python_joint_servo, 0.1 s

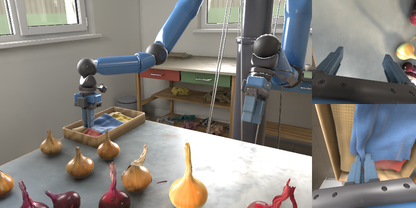R joints 19 34 59 3 -87 -36, 629 -398 49, 12 1 -99, -28 96 -3, 10. L joints -4 -2 125 -1 -101 -87, 475 195 143, 38 0 -93, 93 0 38, 90. Torso joints 656. Base. Camera 1262 435 452, -75 -58 -31, -60 80 -3
right.servo_j([0.338, 0.596, 1.031, 0.045, -1.515, -0.629])
right.gripper.move(0.010)
left.servo_j([-0.064, -0.030, 2.183, -0.022, -1.767, -1.512])
left.gripper.move(0.090)
torso.move(0.656)
base.move(0.000, 0.000, 0.000)

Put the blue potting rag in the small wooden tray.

right.servo_j([0.340, 0.592, 1.043, 0.043, -1.523, -0.612])
right.gripper.move(0.007)
